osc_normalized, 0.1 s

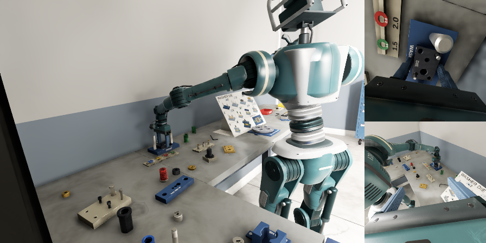R 358 -105 466, -5 90 -44, 99 11 11, 110. L 468 560 35, 0 1 -100, 86 51 0, 64. Base. Camera -705 691 461, 95 -21 -24, -23 -97 -8

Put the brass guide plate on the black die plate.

[0.000, 0.000, 0.000, 0.000, 0.000, 0.000, -1.00, 0.000, 0.000, 0.022, 0.000, 0.000, 0.000, -0.16, 0.000, 0.000, 0.000]
